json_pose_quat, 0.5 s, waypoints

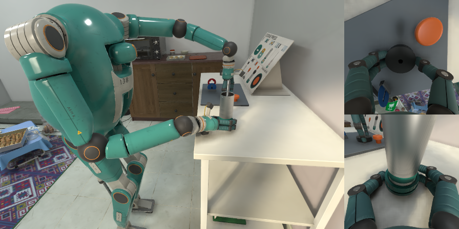R 544 11 796, 68 67 -29, 72 -68 11, 66, tips 0 -42 146, 12 41 146, -12 42 146. L 575 289 807, 1 -1 -100, -38 -92 0, 55, tips 0 35 145, 12 -37 146, -12 -37 146. Base. Camera 459 -687 1205, -18 86 -47, 98 16 -7
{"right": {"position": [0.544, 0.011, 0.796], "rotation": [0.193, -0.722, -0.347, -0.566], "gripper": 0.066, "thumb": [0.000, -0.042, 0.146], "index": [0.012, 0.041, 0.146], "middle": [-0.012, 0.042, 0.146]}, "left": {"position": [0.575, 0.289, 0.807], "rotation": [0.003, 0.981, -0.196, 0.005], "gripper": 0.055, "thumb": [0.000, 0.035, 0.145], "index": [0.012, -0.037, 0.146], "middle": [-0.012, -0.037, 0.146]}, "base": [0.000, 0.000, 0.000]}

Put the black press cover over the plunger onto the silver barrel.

{"right": {"gripper": 0.063, "thumb": [0.000, -0.041, 0.145], "middle": [-0.012, 0.038, 0.146]}, "left": {"position": [0.573, 0.269, 0.876], "rotation": [0.009, 0.985, -0.172, 0.007], "gripper": 0.040, "thumb": [0.000, -0.001, 0.132], "index": [0.012, -0.006, 0.138], "middle": [-0.012, -0.005, 0.137]}}
